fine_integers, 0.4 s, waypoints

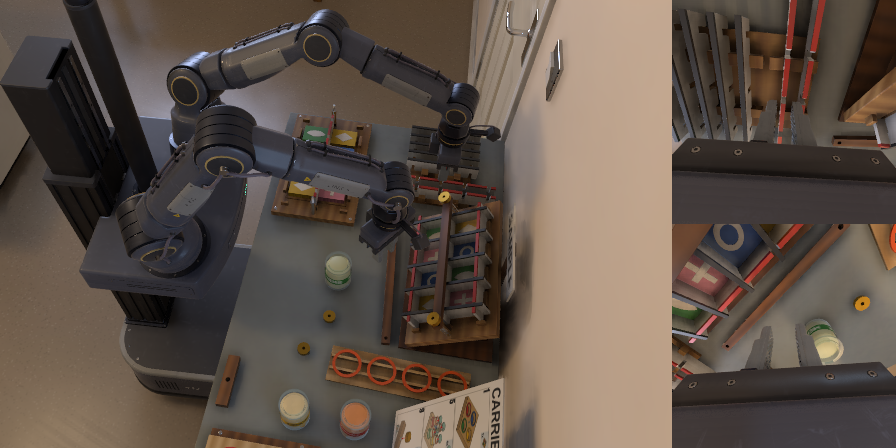R 522 -150 131, 0 0 -100, -64 -76 0, 26. L 649 114 81, 0 0 -100, -6 -100 0, 16. Base. Camera 482 -830 1245, -5 55 -83, 99 11 1
52214,-15036,13128,29510,-10771,-21,2624,64935,11370,8109,31383,-975,-29,1643,0,0,0

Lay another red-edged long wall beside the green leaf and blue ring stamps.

52217,-15038,13127,29507,-10771,-26,2624,64989,11375,3868,31426,-1021,49,1643,2,8,-1
